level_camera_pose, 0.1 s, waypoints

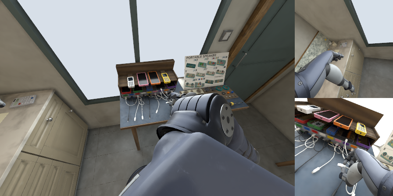R 165 627 482, -35 94 -1, -13 -4 99, 1, tips 18 35 106, 18 57 108, 6 45 63, -10 43 56, -22 42 50. L -479 237 214, 0 100 0, 79 0 -61, 96, tips 15 12 123, 21 -106 124, 4 -106 125, -13 -107 122, -28 -104 102. Base. Head -53 50. Camera 691, 0 76 65, 100 0 0
R541657370465594499487496599001t500500500i500500500m500500500r500500500l500500500 L380559304500600500579500439096t500500500i500500500m500500500r500500500l500500500 B500500500 E500500

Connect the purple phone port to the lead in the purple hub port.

R546655378470594516539497592001t501511494i502489493l501499501 E502500
